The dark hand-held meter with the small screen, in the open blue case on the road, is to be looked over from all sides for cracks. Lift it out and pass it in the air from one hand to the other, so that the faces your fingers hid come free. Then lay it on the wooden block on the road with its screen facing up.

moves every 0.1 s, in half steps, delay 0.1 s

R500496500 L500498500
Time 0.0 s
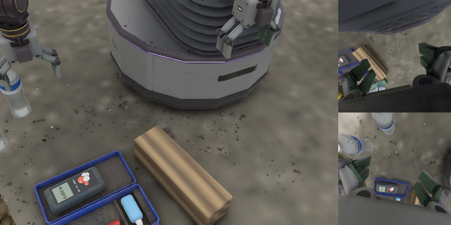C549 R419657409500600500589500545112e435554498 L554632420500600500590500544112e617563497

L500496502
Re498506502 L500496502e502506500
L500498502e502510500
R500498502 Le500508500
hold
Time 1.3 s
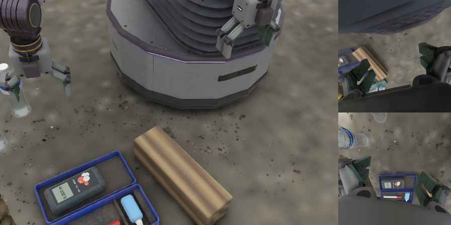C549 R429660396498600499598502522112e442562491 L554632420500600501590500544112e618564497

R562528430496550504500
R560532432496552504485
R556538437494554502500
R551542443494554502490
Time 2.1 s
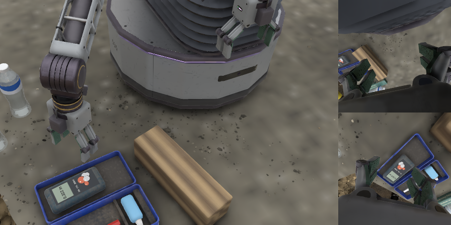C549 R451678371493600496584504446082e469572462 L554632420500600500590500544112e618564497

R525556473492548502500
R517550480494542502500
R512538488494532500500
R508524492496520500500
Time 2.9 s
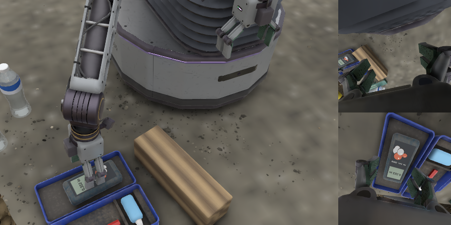C549 R456694364490599494556500417082e475569442 L554632420500600500590500544112e618564497

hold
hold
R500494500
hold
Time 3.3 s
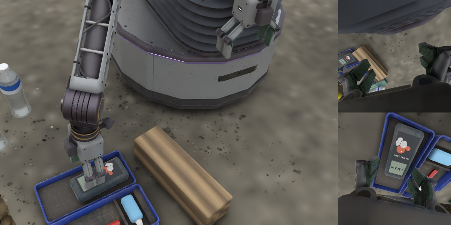C549 R456694364490599494556500417082e475569442 L554632420500600501590500544112e618564497

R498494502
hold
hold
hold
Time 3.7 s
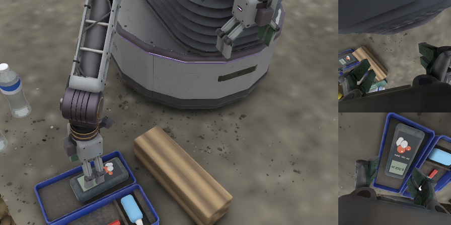C549 R456693364490599494556500417082e475569443 L554632420500600501590500544112e618564497

R518498510498500500500
R537502519496500500497
R551506527496500498500
R555510527492500498500
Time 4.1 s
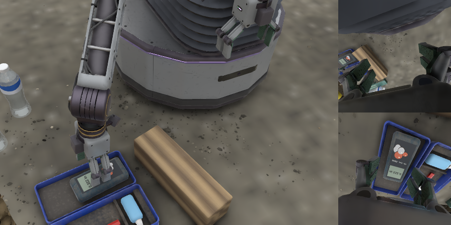C549 R461694367490599492556499417079e477570446 L554632420500600501590500544112e618564497

R551526525492500498500
R539540521492500498500
R522540507
R508538506
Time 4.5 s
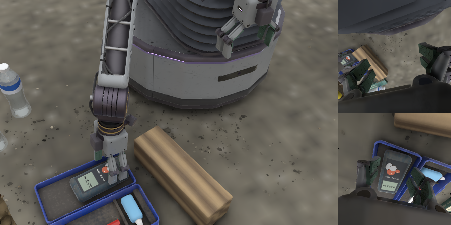C549 R471701371491599487556494417079e481570448 L554632420500600501590500544112e618564497

R502528498
R500518502
R500506500
hold
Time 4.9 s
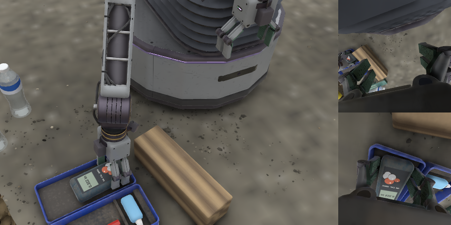C549 R471707372491599487556494417079e479567437 L553632420500600501590500544112e618564497

hold
hold
R500496502500500500483
hold
hold
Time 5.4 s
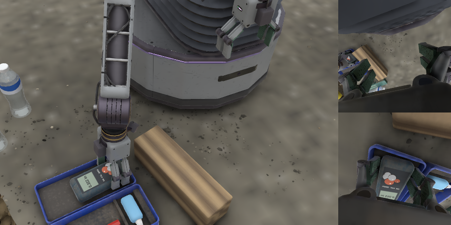C549 R471707372491599487556494417079e479567436 L554632420500600501590500544112e618564497

hold
hold
hold
R500488500
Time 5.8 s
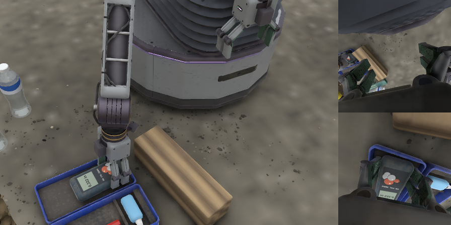C549 R471707372491599487556494417072e479567436 L554632420500600501590500544112e618564497

R500474500 L500498500
R500464500 L502498500498504500500
R498450500500496500500 L504502498498512502500
R500442500500494500500 L506506498498518504500
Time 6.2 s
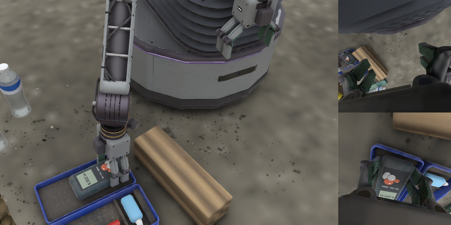C549 R471703372492599487556494417072e480569444 L554632420500600500590500543112e618564497

R500440500500492502500 L506506498498522504500
R502440500502484502500 L506508496496526506500
R502438500504466502500 L510510492494534506500
R504440502506450504500 L510512492494538506500
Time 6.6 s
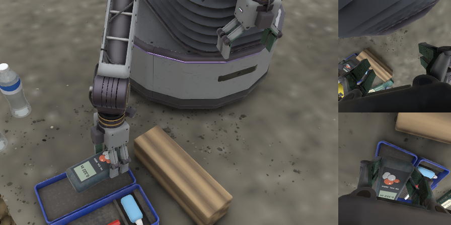C549 R471692372492599488562495422072e483572457 L555634419496600499596504528112e620563497

R504446504508442504500 L510512494494538506500
R506454504508440502500 L510512496494536506500
R508460504508440502500 L510510494494534506500
R512464504506440502500 L508510494494534506497
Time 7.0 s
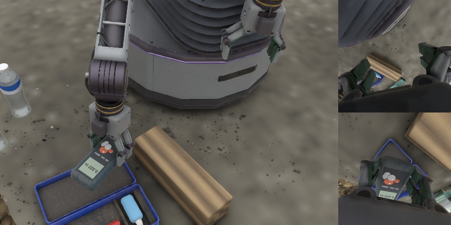C549 R472681372495599491588500452072e478572465 L557637418491600496600509501112e625561496

R512466506506440500500 L508512494492534506500
R514470508506440498500 L508512494492532506496
R516472508506442498500 L508510494492532504500
R520474507504442500500e474500503 L510510494492534504500e520488491
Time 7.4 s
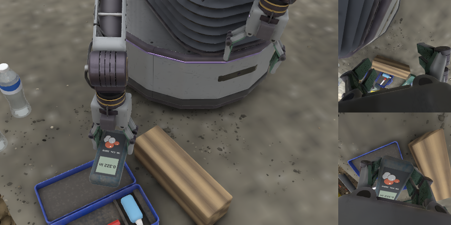C549 R475674374498600495600502495072e471572467 L558641416486599494596513475106e628559496

R524474509504440498500e476500503 L510510496490534504500
R526476511504440498500 L510510494490532504497
R528480513504440496500 L506510496490532504500
R532482515504440496500 L508510494490532504500
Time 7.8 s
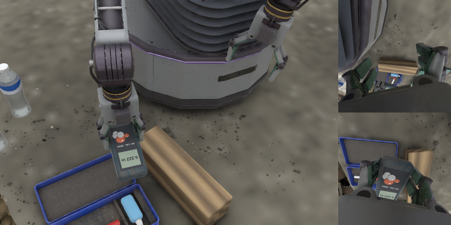C549 R480670376500600498592500539072e465572468 L560643415481598492587513452103e632557494

R538482515502442494500 L510512494490534504500
R543484519502442494500 L508512494490534504496
R545488521502440494500 L508510494488532504500
R549488521502440494500 L508508494488532502500
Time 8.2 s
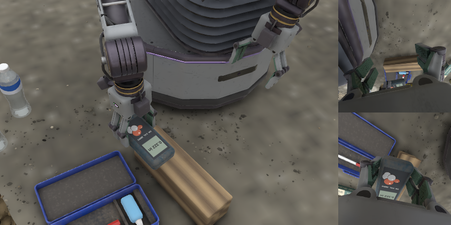C549 R488667379504600502567496575072e459571467 L562646413476597491571511431099e634555493

R555488525502442492500 L508510496488532502500
R561490526500442492500 L508510496488530502497
R565490528500440490500 L508506496488528502500
R569492530500440490500 L504502496488526502500
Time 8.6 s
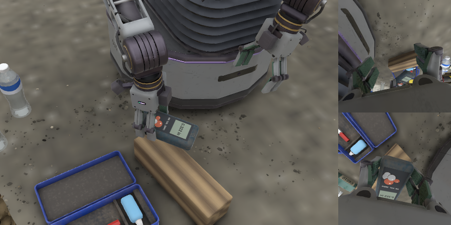C549 R500666384506600506528493596072e455570465 L563649412472595488553506415096e636554493

R575492532500442490500e510502486 L502502500492520502500
R583494536500444490500 L502500500494514502500
R593492540500450490500
R593494540500460492500
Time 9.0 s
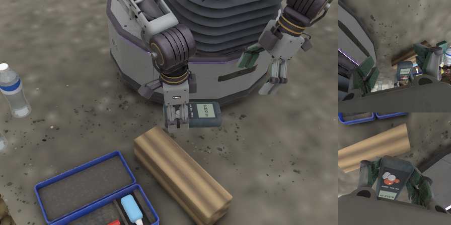C549 R516665391509599509484492598072e457570462 L564650411468594487539500408096e637553492

R587494536500474494500
R571494530500486496500
R551494523500494496500
R530496515500498498500
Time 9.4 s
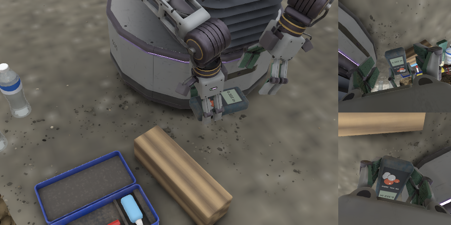C549 R534665399510599511463493592072e463571460 L564650411468594487539500408096e637553492

R516496508
hold
hold
R498496500500500498500
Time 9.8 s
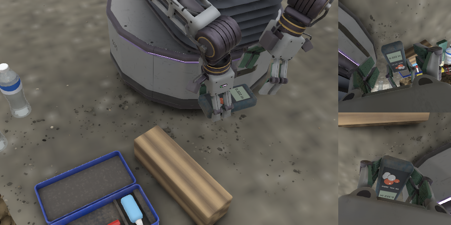C549 R538665401511599512462493592072e465572460 L564650411468594487539500408096e637553492

hold
L498496502
L498494502
hold
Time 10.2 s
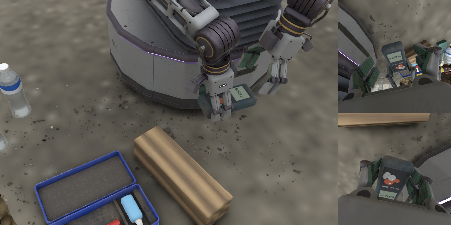C549 R538665401511599511462494592072e465572460 L564650411468594487539500408096e637553493

hold
L492512500500502498495
L484528498500502498488
L478540499502502498500
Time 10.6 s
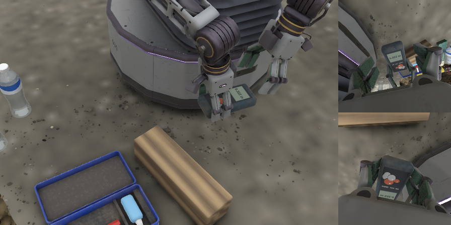C549 R538665401511599511462494592072e465572460 L563651411468594487538500408094e636553492

L478544497
L482540496
L488530498
L494520498500500498500
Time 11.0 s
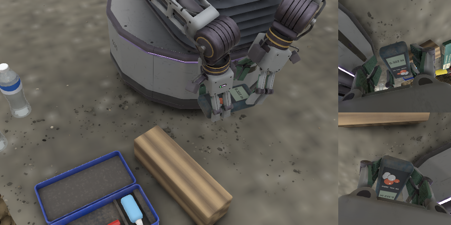C549 R538665401511599512462494592072e465572460 L559660411469594488537501407084e628556489

L496512500
L496504498
L500500500
hold
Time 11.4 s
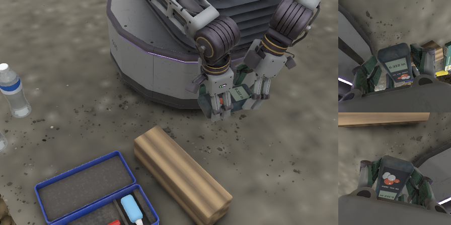C549 R538665401511599512462494592072e465572460 L558664410470595489537501407084e625557488

L500496502500500500478
hold
L500498500
hold
hold
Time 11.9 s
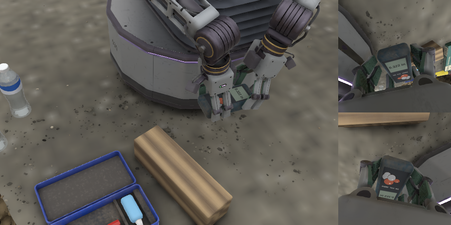C549 R538665401511599512462494592072e465572460 L558664410470595489537501407084e625557488

hold
hold
hold
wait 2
R502496500500500500516
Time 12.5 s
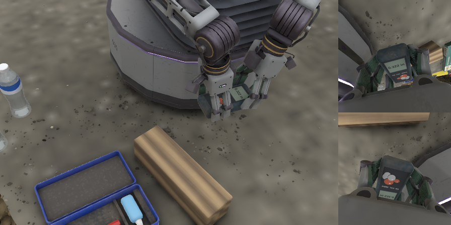C549 R538665401511599512461493592072e465572460 L558664410470595488538501407072e625557488

hold
hold
hold
hold
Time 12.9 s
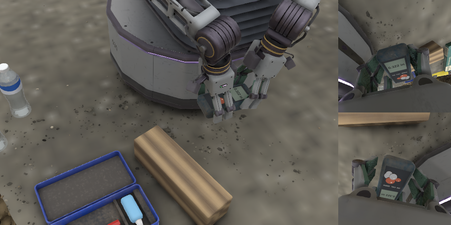C549 R538665401511599512461493592088e465572460 L558664411470595489537501407072e625557488

hold
R486498496500500500524
R466496487e486498502
R441498478498504500500
R423502472498510502500
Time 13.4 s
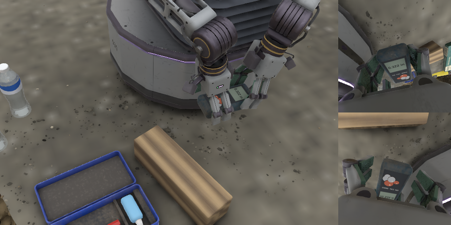C549 R535665399511599512461493592111e463571460 L558664410470595489537501407072e625557488

R417506472498522502500
R431508478498538504500
R444512483498550506500
R454512487496554506500
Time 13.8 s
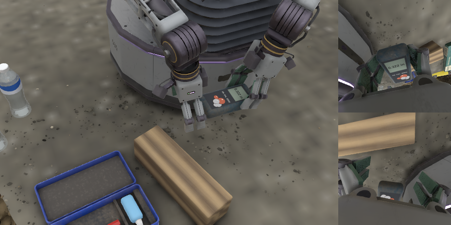C549 R519666394511599509477494597112e456570462 L558664410470595489537501407072e625557488

R456516489496554504500
R458518491496554502500e515502534
R462522493496554502500
R464524495494554502500
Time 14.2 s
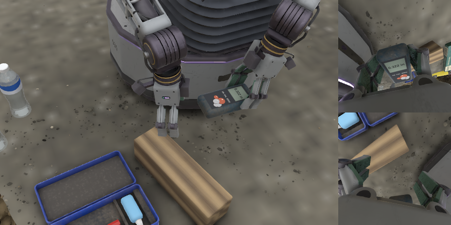C549 R509670391511599502517496598112e457570469 L558664410470595489537501407072e625557488

R468528497494554502500
R472530501496554500500
R474530501496550498500
R476530503494544498500
